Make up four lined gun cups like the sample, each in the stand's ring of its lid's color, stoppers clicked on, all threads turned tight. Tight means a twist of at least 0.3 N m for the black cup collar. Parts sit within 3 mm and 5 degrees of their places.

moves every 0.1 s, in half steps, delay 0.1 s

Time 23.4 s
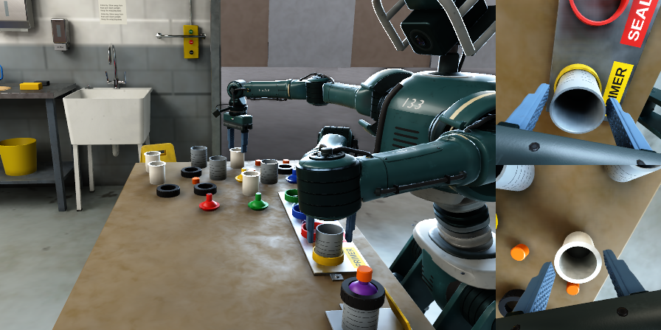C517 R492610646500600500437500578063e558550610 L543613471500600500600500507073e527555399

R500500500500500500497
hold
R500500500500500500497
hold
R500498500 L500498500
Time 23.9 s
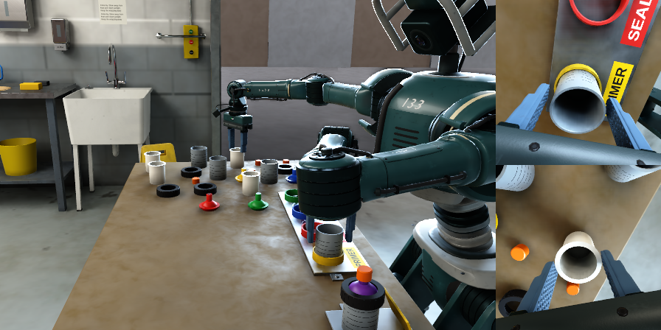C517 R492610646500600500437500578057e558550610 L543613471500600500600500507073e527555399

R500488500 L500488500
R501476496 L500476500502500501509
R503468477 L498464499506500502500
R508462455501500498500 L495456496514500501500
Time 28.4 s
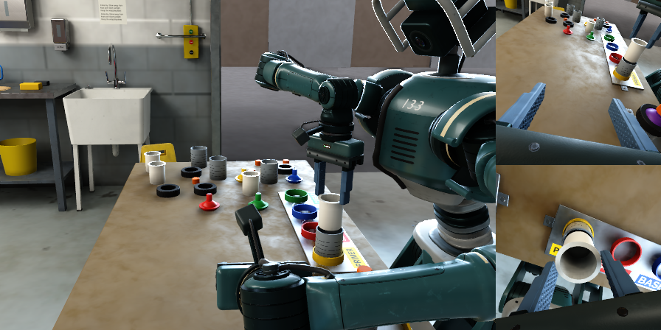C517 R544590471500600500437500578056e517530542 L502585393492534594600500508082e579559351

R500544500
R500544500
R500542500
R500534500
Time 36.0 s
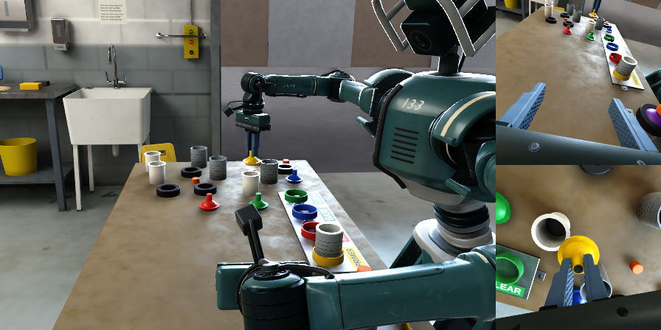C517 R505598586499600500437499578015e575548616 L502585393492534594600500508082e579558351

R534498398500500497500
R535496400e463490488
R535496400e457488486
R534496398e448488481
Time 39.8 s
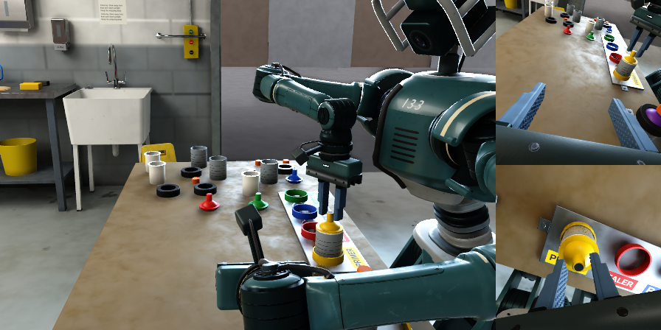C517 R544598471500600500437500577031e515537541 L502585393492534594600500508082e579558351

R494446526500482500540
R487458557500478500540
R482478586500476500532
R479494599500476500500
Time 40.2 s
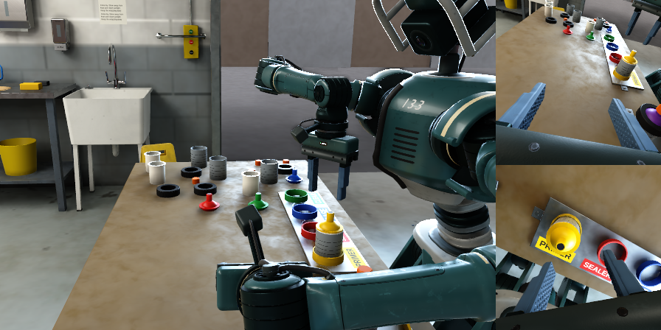C517 R542589480500600500427500568067e516533549 L502585393492534594600500508082e579558351

R479500602500478500500
R479500602502478501500e543516618
R478500603502476501500e557514614
R478500603501476498500e568520610
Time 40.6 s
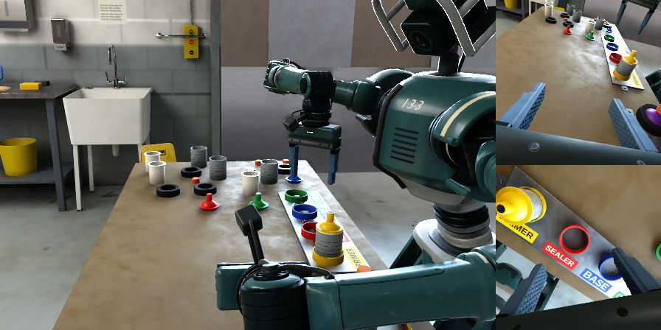C517 R537588506499600500415500552085e527537581 L502585393492534594600500508082e579559351

R478502603501476498500e579522603
R479502602502476501500e588518595
R478500600502476501500
R479500602500476500500
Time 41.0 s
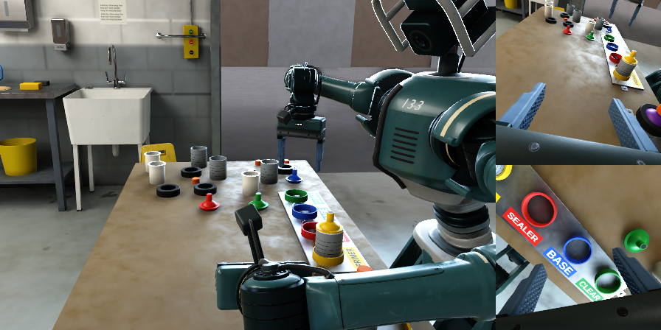C517 R532588529499600500406500535085e547542603 L502585393492534594600500508082e579558351

R479500602500476500500
R482500604503476500500
R486500602503476500500
R496500603500476500500
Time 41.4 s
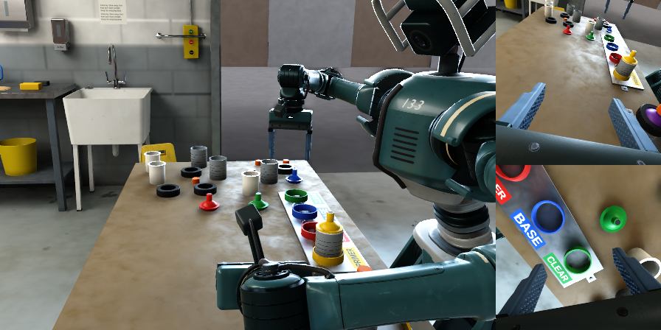C517 R528588549500600500402500520085e564546612 L502585393492534594600500508082e579558351

R504500603500476500500
R508500604500474500500
R509500603500474500500
R509500603502476501500
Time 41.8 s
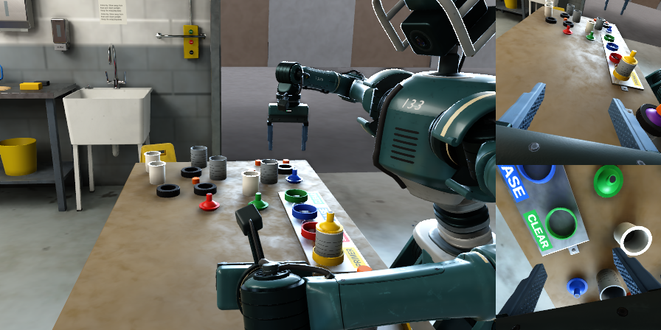C517 R529588572500600499400500502085e586548617 L502585393492534594600500508082e579558351

R509500603502476501500e564512498
R511500604500476500500e552514496 Le502506501
R509498603500476500500
R509500603502476501500
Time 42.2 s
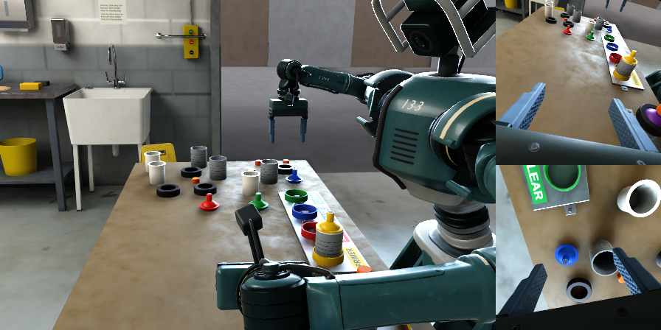C517 R531588596500600499401500484085e601551617 L502585393492534594600500508082e579559351

R509502606503474500500
R508500604500474500500
R508502602500476500500e507504498
R506518590502476501500e503504500
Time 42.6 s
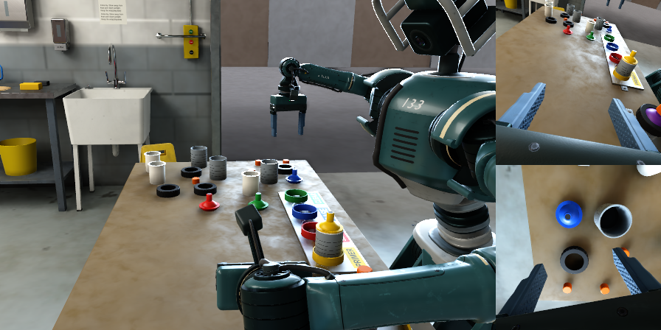C517 R533588619500600499406500466085e607551616 L502585393492534594600500508082e579559351

R505540573502474501500e504502498 Le498494499
R502568542502472501500e504504498
R499590517502474501500
R499594504502478501500
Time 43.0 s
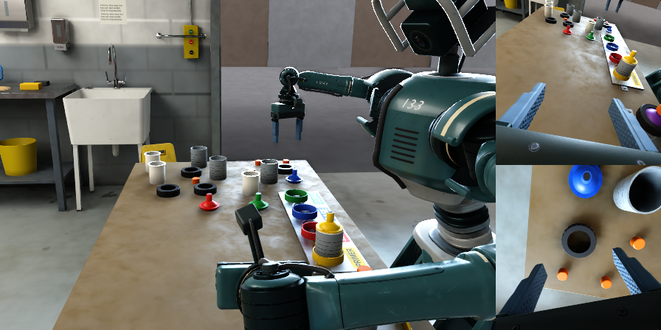C517 R535600632500600499415499448085e608552616 L502585393492534594600500508082e579558351

R500584500500482500500
R498560499500486500500
R498534499502492501500
R500514500502496501500
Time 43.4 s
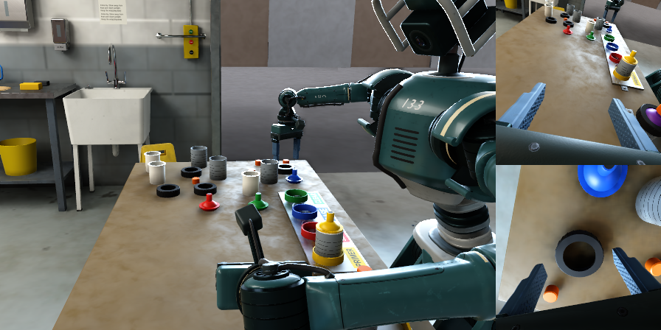C517 R535616633500600499422500438085e608551616 L502585393492534594600500508082e579558351

R501504498
hold
hold
R496512502
R495526503
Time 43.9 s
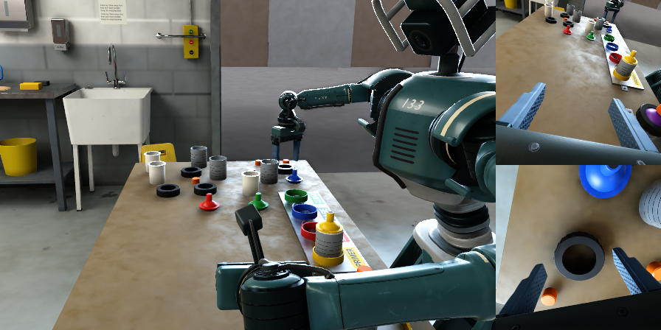C517 R535617632500600500423500437085e608551616 L502585393492534594600500508082e579558351

R495532503
R499528502
R500518500
hold
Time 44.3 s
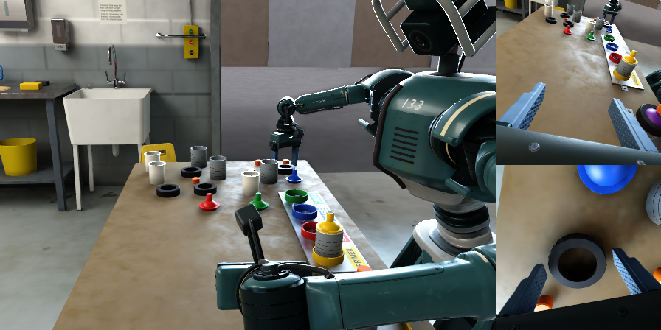C517 R534623633500600500423500437085e606551616 L502585393492534594600500508082e579558351

hold
R500498500500500500460
R500498500500500500460
R500500500500500500460
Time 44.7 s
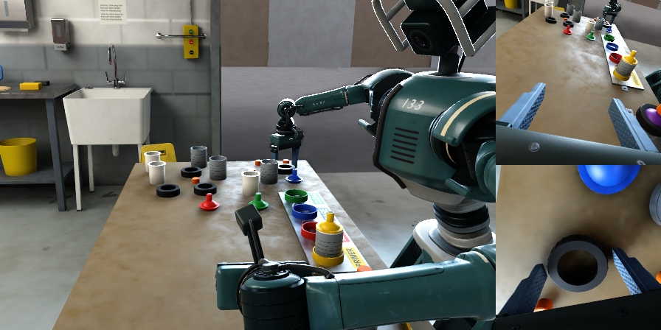C517 R534624633500600500423500437083e606550616 L502585393492534594600500508082e579558351

R500500500500500500460
R500500500500500500490
R500500500500500500490
R500500500500500500490
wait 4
R500486500 L507504511501504498500
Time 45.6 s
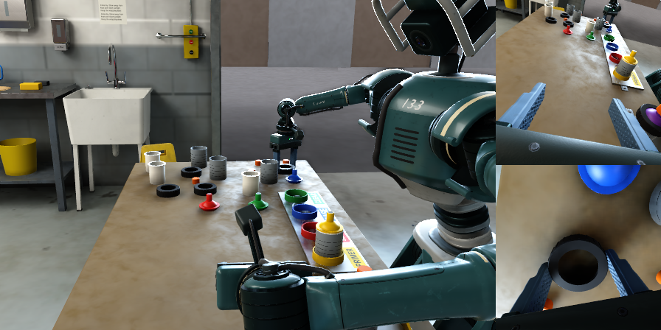C517 R534624633500600500423500437068e606550616 L502585393492534594600500508082e579558351

R500470500500496500500e507506498 L513510526501508498500
R500446500501486498500e506508499 L523516547500514500500
R501426498501474498500 L535524567500520500500
R500418490500466500500 L544530582500526500500
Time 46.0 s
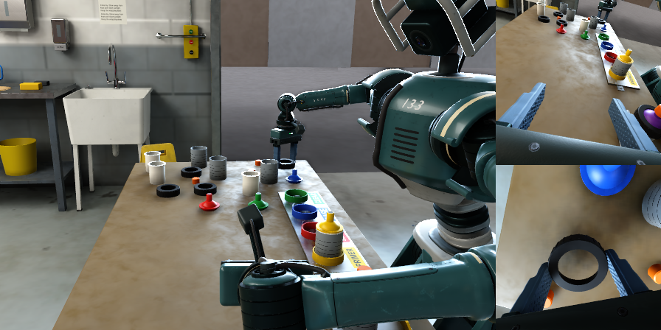C517 R534617633500600500426500433068e607551616 L505587399498534594600500502082e579559351

R498422480498464499500 L546530589500528500500
R497432469498464499500 L549532592500528500500
R497444456500462500500 L549532592500528500500
R495456442500462500500e497504500 L549532592500528500500
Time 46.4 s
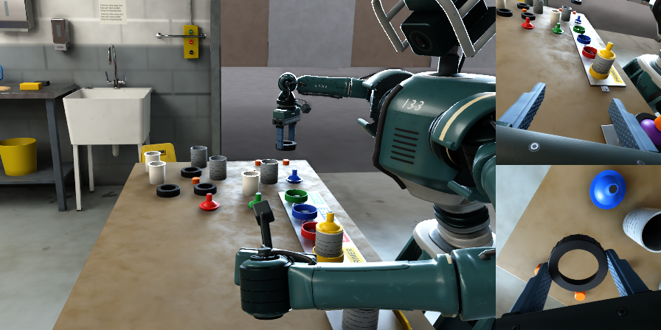C517 R533600629500600500446500416068e608551616 L515594418518534592598500481082e576562353

R494470431500464500500e492508501 L548532590500528500500e461520520
R492482418500464500500e487504503 L546532589500528500500e457522524
R492492408498464499500e485498503 L546530589502528501500e453528529
R491498403498464499500e476498504 L548532590502528501500e448530535
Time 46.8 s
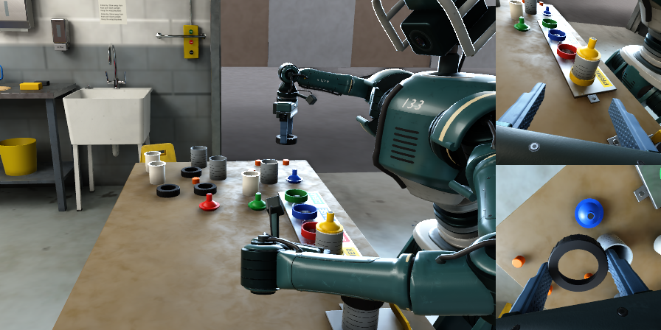C517 R532593614500600501472501404068e607551616 L525602439537534586592499460082e568567357

R491500400500462500500e466500503 L546532589500528500500
R490500399500462500500 L541528582500526500500
R490502399497464500500 L537526572500522500500
R491500397497464500500 L528520551500516500500
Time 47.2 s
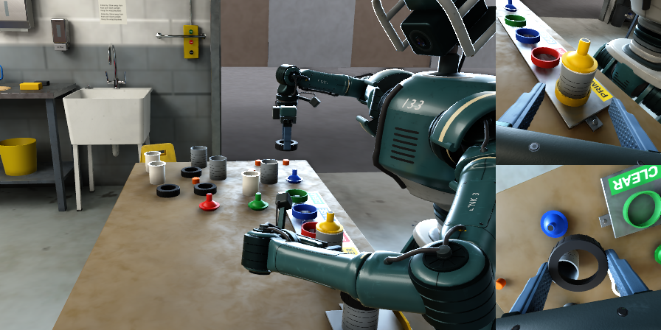C517 R530592592500600501501501400068e600551617 L535609459555534576581500442082e557574366

R492500398498464499500 L516510531500508500500
R492500398500462500500 L506504512500504500500
R494500400500462500500
R498500401498462499500
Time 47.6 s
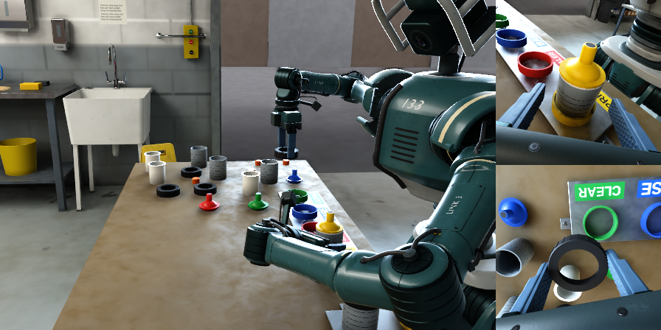C517 R528592566500600501532501405068e580548617 L539612467562534571576499435082e552578372

R501500400497464500500 L500500500
R506500401499464502500e407484468
R510500400500464500500
R514500400500464500500
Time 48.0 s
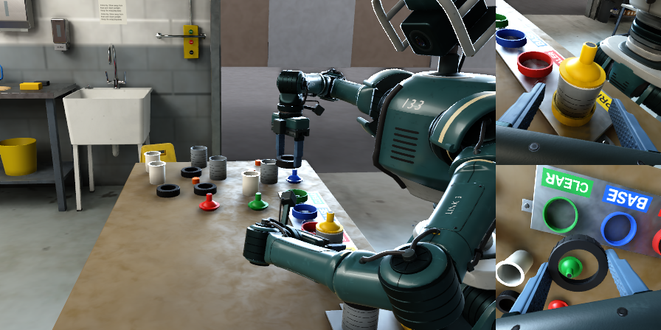C517 R529592544500600501558501418068e558545610 L539612467562534571576499435082e552578372

R517500400498462499500
R518500401498462499500
R520500403498464499500
R521500401497464500500e418482407
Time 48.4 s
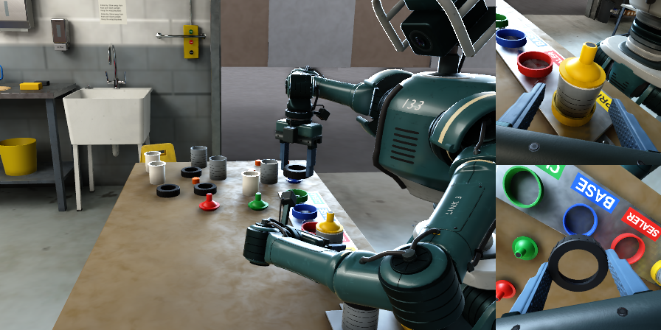C517 R533592521500600501579501438068e536543593 L539612467562534571576499435082e552578372

R521498401497462500500
R521498401500462500500
R522500400500464500500
R521500401497464500500
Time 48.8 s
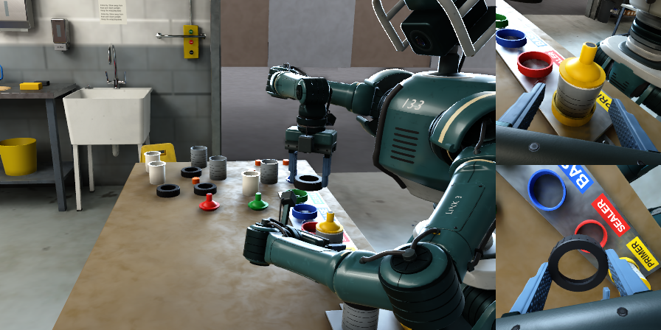C517 R538592499500600501593501463068e520540569 L539612467562534571576499435082e552578372

R521500401497462500500
R519500407500466500500
R517498416500470500500e486494409
R512500440498478499500e495494439
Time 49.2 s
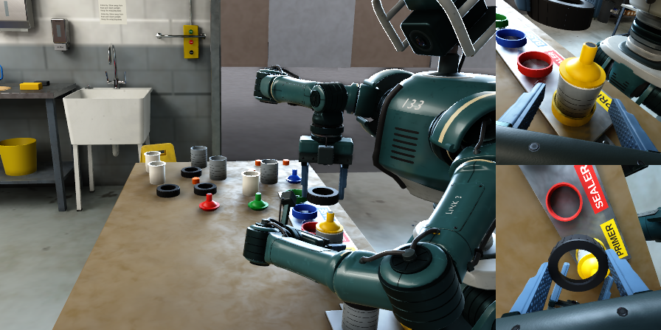C517 R542592478500600501599500489068e515540546 L539612467562534571576499435082e552578372

R508500465497486500500
R504500485
R501498496500498500500
hold
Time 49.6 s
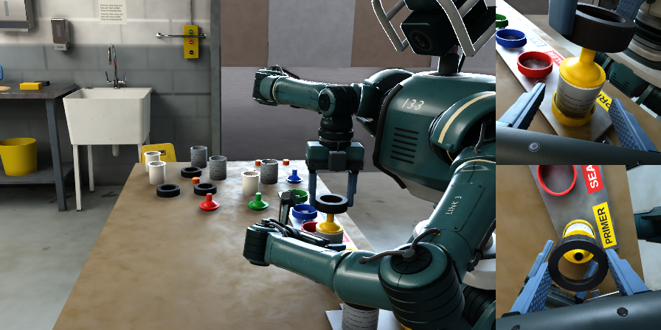C517 R544592471500600500600500498068e515539541 L539612467562534571576499435082e552578372

R499500502
hold
hold
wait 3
R502510501 L503502505
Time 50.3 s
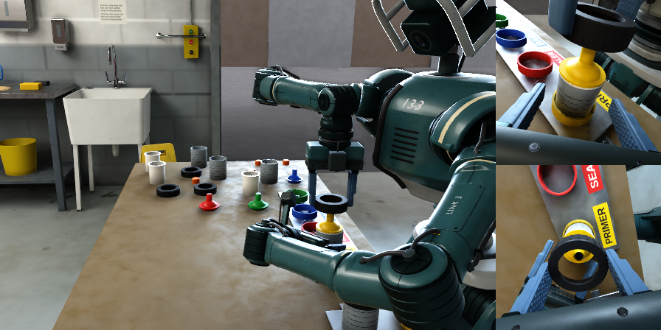C517 R544592471500600500600500498068e515539541 L539612467562534571576499435082e552578372

R502522501 L510506510
R501530498 L515510517502500501500
R501532498 L518512522
R501530498 L516510518
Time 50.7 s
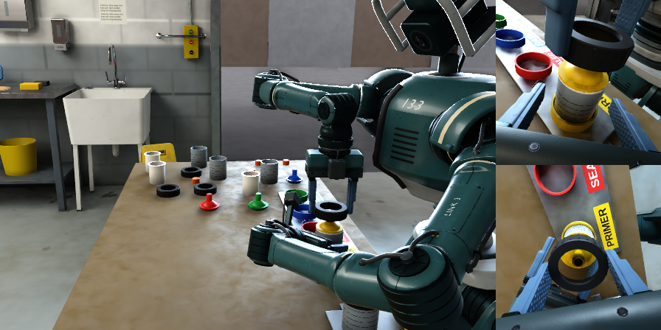C517 R544598471500600500600500498068e514542541 L542614470561534572576500435082e552580373

R500526500 L513508513
R500514500
R500504500
hold
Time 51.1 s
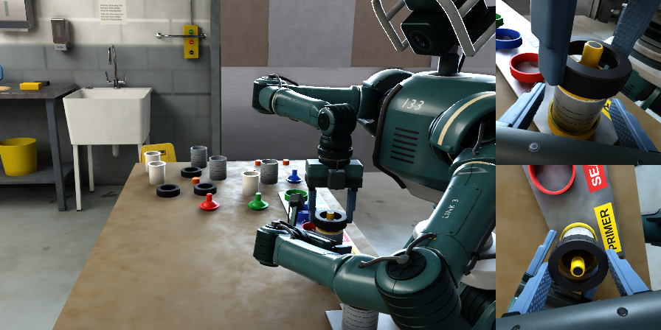C517 R544602471500600500600500499068e514544540 L544615472561534572576500435082e552581373

L500500500500500500460
L500500500500500500460
L500500500500500500460
L500500500500500500460
L500500500500500500460
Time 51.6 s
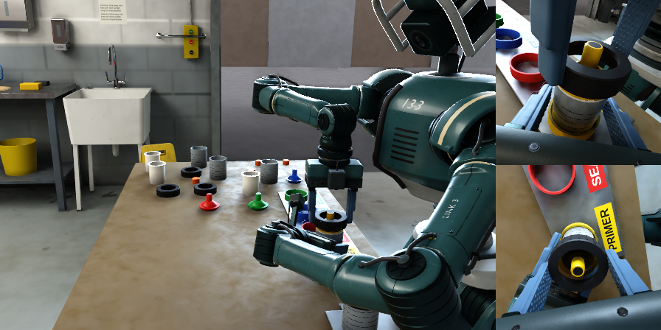C517 R544602471500600500600500499068e514544540 L544615472561534572576500435061e552581373

L500500500500500500490
R500504500 L500500500500500500490
R500512500 L500500500500500500490
R500518500
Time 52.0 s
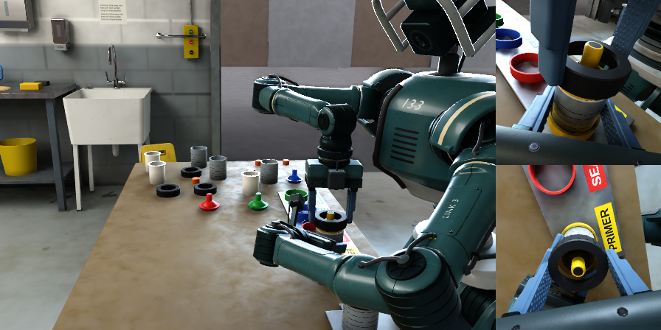C517 R544602471500600500600500498068e514545540 L544615472561534572576500435057e552581373

R500516500
R500512500500524500500
R500506500500568500500
R500504500500598500500
